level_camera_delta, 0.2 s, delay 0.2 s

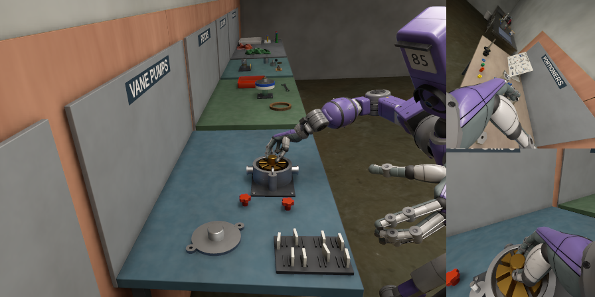R 161 602 1194, -46 77 -43, -68 1 74, 27, tips 15 26 124, 23 68 125, 5 67 124, -10 43 56. L 226 300 444, -92 22 31, 25 -29 92, 96, tips 15 12 123, 21 -106 124, 4 -106 125, -13 -107 122. Base. Camera 698, -3 42 91, 100 6 0

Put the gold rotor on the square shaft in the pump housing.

R501501500500500500485t506539482i497477492m500482492r500500500 L501500499 B500500500
